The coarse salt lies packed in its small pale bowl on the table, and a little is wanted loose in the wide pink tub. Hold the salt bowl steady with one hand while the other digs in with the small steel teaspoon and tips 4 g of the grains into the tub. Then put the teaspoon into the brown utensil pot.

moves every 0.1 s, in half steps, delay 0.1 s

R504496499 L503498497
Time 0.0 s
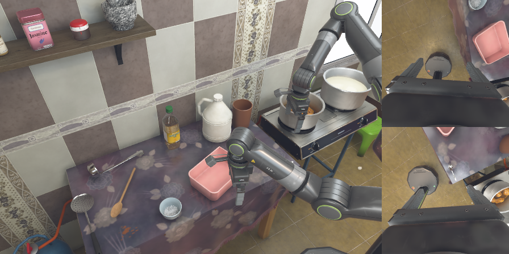C541 R602701480500600500494500600110e645606523 L530696392500600500493500600110e592667361

L497492503503504503500
L484484512510510509500
L464468528517520520500
L442450544526532531500
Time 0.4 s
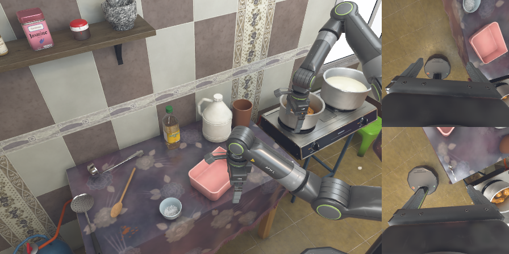C541 R602701480500600500494500600110e645606523 L526692396493599507502493600110e591665361

L430436555531540541500
L425430558532542546500
L427426556530542550500
L432424556530540552500
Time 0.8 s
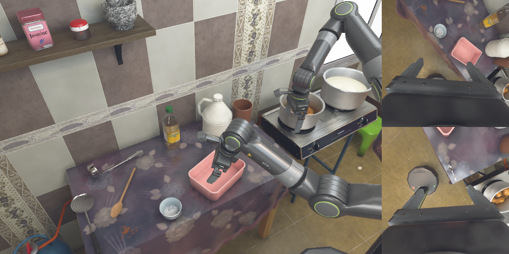C541 R601701480500600500494500600110e645605522 L509678409468588535537478590110e587660358

L435424553528538555500
L439424552530534558500
L444424549529530560500
L449422547529526562500
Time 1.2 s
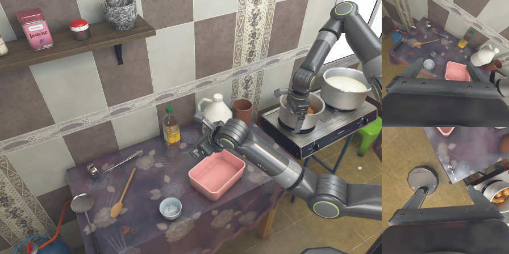C541 R601701480500600500494500600110e645605522 L495662421449559562568484572110e584656356

L458430539526518557500
L470444528521510547500
L482462517515506532500
L494480506508502515500
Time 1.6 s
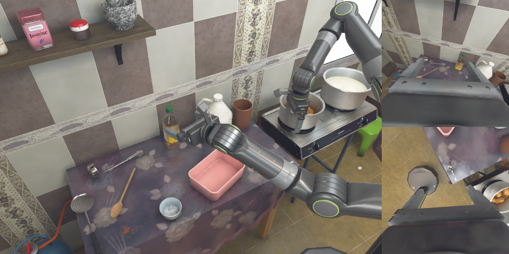C541 R601701480500600500494500600110e645605522 L486650428440530574578499563110e583654356

L503492499503500505500
hold
hold
hold
hold
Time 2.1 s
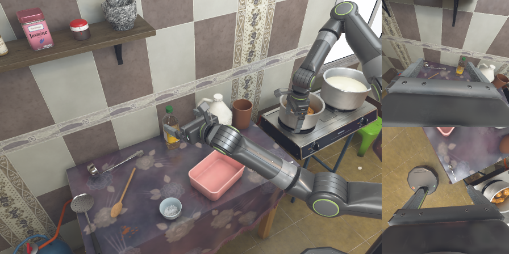C541 R601701480500600500494500600110e645605522 L486649428439528575578500563110e583654356

hold
L508496494
L511496493
hold
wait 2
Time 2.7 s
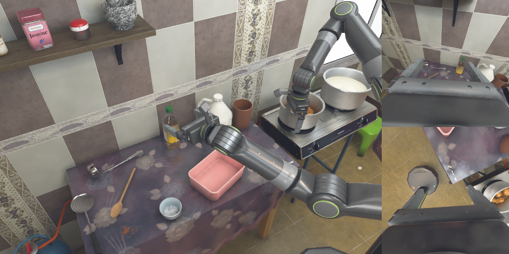C541 R602701480500600500494500600110e645605522 L487649428439528575578500563110e584655356

hold
R497498501499500504500
R484498503499500510500
R471496505498498514500
R456496507498498520500e518530510
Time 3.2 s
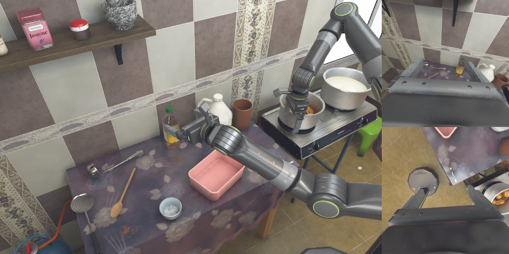C541 R598702481496600499493501600110e646607523 L487649428439528575578500563110e584655356

R442496511498498527500e523546514
R431494513496496532500e523552514
R419488516497496537500e524560512 L505496497
R412484520497498541500e522572511
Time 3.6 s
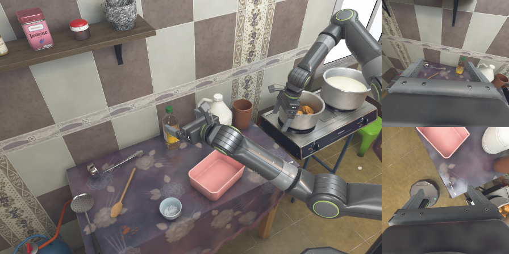C541 R583701483475597496491502600110e651618526 L487649428439528575578500563110e584655356

R404480524499498544500
R401476527500498546500
R398472528503500549500
R398470530504500552500
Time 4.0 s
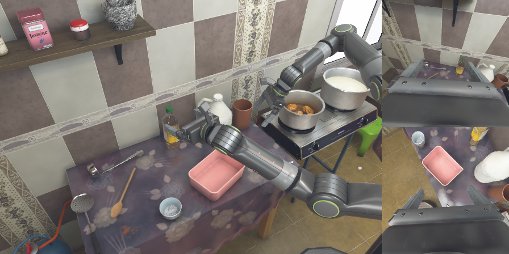C541 R561697489445583494489500599110e654637527 L487649428439528575578500563110e584655356

R399470533505502550500
R402470536508506549500
R404476537509510545500
R405482533508512540500
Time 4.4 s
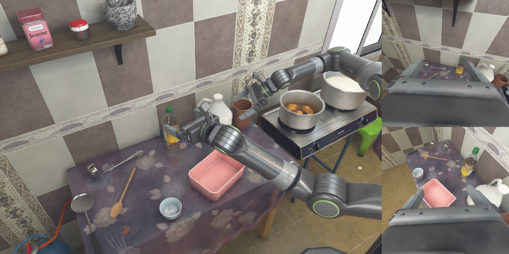C541 R538691497419558499493492599110e651661521 L487649428439528575578500563110e584655356

R409490521507512536500
R412498507509512532500
R413506491510512528500
R413516476508512521500
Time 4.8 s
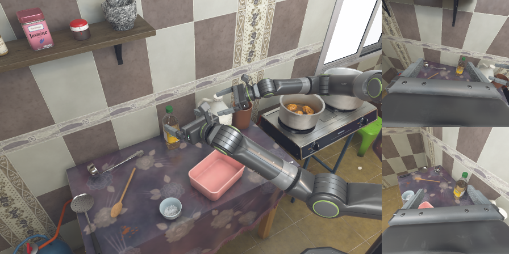C541 R518691501407536509504486599110e638684506 L487649428439528575578500563110e584655356

R409530469501514511500
R405546463490518499500
R407556449483518488500
R413556430482514484500
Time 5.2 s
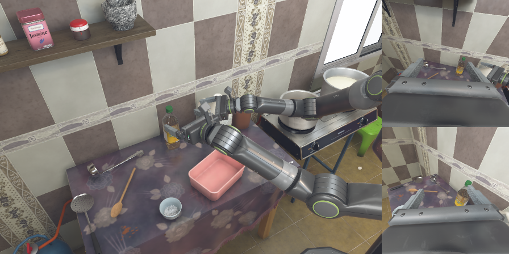C541 R496699494407532519516489598110e617695484 L487649428439528575578500563110e584655356

R420552409483508482500
R428544391485504482500
R440534380487500481500
R452526375489496482500
